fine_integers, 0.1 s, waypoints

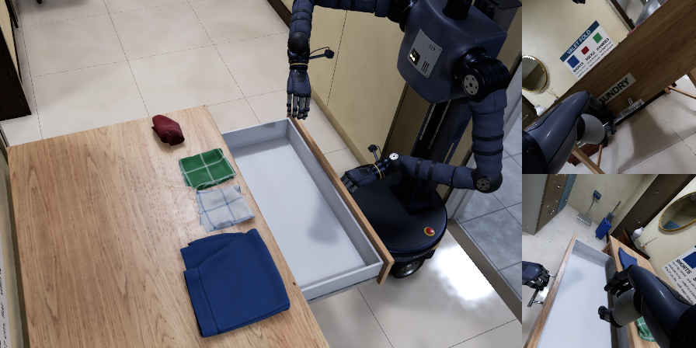R 541 -19 953, 7 20 -98, 33 92 21, 30, tips 15 24 124, 21 69 126, 4 70 125, -12 69 121, -28 72 109. L 415 124 657, 57 1 -82, -82 3 -57, 0, tips 15 -40 124, 21 -54 125, 4 -53 125, -12 -56 121, -27 -54 109. Base. Camera 1218 1075 2046, -30 -60 -74, -92 38 6
54094,-1913,95315,5319,30469,3201,3024,1519,2421,12401,2103,6932,12553,387,6958,12519,-1221,6931,12122,-2789,7186,10920,41479,12367,65669,-18442,18872,-5727,0,1531,-4005,12394,2093,-5414,12527,403,-5321,12523,-1188,-5592,12136,-2740,-5401,10913,0,0,0

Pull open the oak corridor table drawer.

53933,-1915,95343,5298,30478,3185,3008,1540,2325,12441,2099,6915,12549,384,6943,12513,-1218,6936,12119,-2781,7193,10918,40227,12430,65658,-18705,18737,-5917,0,1718,-6510,11286,2028,-4230,12008,431,-4877,12296,-1083,-4531,11635,-2570,-4875,10778,-7,0,1
